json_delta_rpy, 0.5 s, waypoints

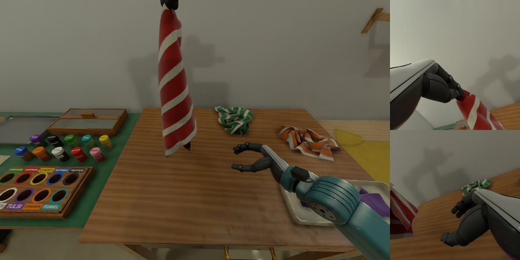R 454 -132 940, 26 87 -42, 96 -29 0, 49, tips 15 15 124, 21 79 126, 4 79 125. L 523 44 1307, 53 21 -82, -77 -30 -57, 0, tips 12 -47 123, 21 -43 123, 5 -53 126. Base. Head 0 42. Camera 176 0 1308, 74 0 -67, 0 -100 0

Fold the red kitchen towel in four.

{"right": {"position": {"x": 21.1, "y": 48.6, "z": 0.6}, "rotation": {"roll": 1.5, "pitch": -0.9, "yaw": -4.8}, "thumb": {"thumb_x": 0.1, "thumb_y": -0.3, "thumb_z": 0.0}, "index": {"index_x": 0.0, "index_y": 0.2, "index_z": 0.0}, "middle": {"middle_x": 0.0, "middle_y": -0.7, "middle_z": 0.0}}, "left": {"position": {"x": 15.0, "y": -0.1, "z": -16.1}, "rotation": {"roll": 0.0, "pitch": 0.0, "yaw": -0.1}, "thumb": {"thumb_x": 7.0, "thumb_y": -26.1, "thumb_z": -13.4}, "index": {"index_x": -3.2, "index_y": 16.0, "index_z": -8.6}, "middle": {"middle_x": 0.5, "middle_y": 11.8, "middle_z": -6.1}}}
